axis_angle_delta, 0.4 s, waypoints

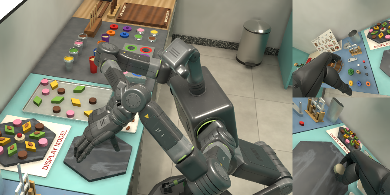R 491 -27 67, 0 0 -100, 98 -18 0, 19, tips 15 22 125, 15 69 126, 6 44 68, -10 41 61, -22 40 55. L 546 289 300, 0 0 -100, -100 0 0, 96, tips 15 12 123, 21 -106 124, 4 -106 125, -13 -107 122, -28 -104 102. Base. Camera 687 1130 1139, -25 -76 -60, -96 26 7

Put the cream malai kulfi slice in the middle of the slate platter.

right position: 0.7 4.7 -2.9; rotation: 0.90 -0.38 0.21 0.4; gripper: 0.4; thumb: 0.0 0.5 -0.1; index: 0.0 -0.5 -0.1; middle: 0.0 0.0 0.0; ring: 0.0 0.0 0.0; little: 0.0 0.0 0.0
left position: 0.0 0.0 0.0; rotation: 0.35 -0.93 -0.15 0.1
base: 0.0 0.0 0.0
